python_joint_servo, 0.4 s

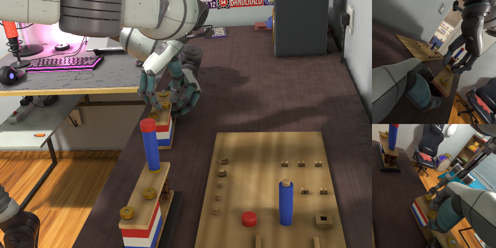R joints 91 5 -102 72 108 -102 -140, 581 95 117, -1 1 -100, -89 -46 0, 33, tips 21 31 153, 34 84 154, 9 85 154. L joints 54 45 -67 66 142 -74 -34, 580 199 44, -69 -61 -38, -67 74 1, 38, tips 21 -28 153, 30 -85 154, 6 -87 154. Torso joints 548. Base. Camera 666 -1069 634, -2 89 -46, 100 -2 -10
right.servo_j([1.584, 0.088, -1.786, 1.255, 1.892, -1.780, -2.435])
right.gripper.move(0.033)
right.move_thumb(0.021, 0.031, 0.153)
right.move_index(0.034, 0.084, 0.154)
right.move_middle(0.009, 0.085, 0.154)
left.servo_j([0.944, 0.784, -1.162, 1.144, 2.475, -1.290, -0.590])
left.gripper.move(0.038)
left.move_thumb(0.021, -0.028, 0.153)
left.move_index(0.030, -0.085, 0.154)
left.move_middle(0.006, -0.087, 0.154)
torso.move(0.548)
base.move(0.000, 0.000, 0.000)

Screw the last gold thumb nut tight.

right.servo_j([1.583, 0.067, -1.808, 1.257, 1.840, -1.806, -2.525])
left.servo_j([0.944, 0.785, -1.162, 1.146, 2.474, -1.288, -0.591])
left.gripper.move(0.023)
left.move_thumb(0.022, -0.038, 0.152)
left.move_index(0.029, -0.079, 0.153)
left.move_middle(0.006, -0.083, 0.153)
